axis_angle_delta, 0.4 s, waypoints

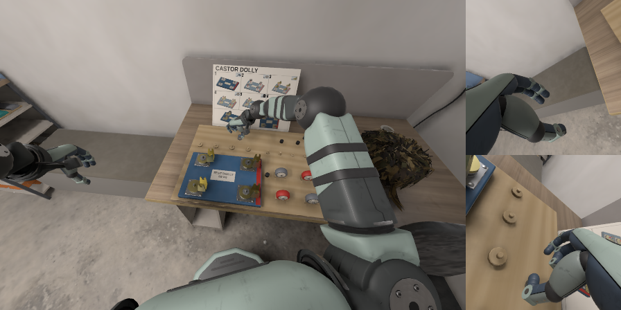R 650 -148 57, -2 1 -100, 74 67 -1, 23, tips 14 15 91, 14 63 91, 5 36 62, -8 34 55. L 417 302 251, 0 0 -100, -98 -18 0, 45, tips 12 -10 105, 19 -68 105, 5 -68 106, -8 -34 55. Base. Camera 127 -16 594, 60 -14 -79, -22 -97 0

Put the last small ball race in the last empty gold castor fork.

right position: 1.7 -3.3 -1.4; rotation: -0.25 -0.34 -0.91 3.0; gripper: 2.3; thumb: 0.0 0.0 0.0; index: 0.0 0.0 0.0; middle: 0.0 0.0 0.0; ring: 0.0 0.0 0.0
left position: 0.0 0.0 0.0; gripper: 4.5; thumb: 0.0 0.1 0.0; index: 0.0 0.0 0.0; middle: 0.0 -0.1 0.0; ring: 0.0 0.0 0.0
base: 0.0 0.0 0.0
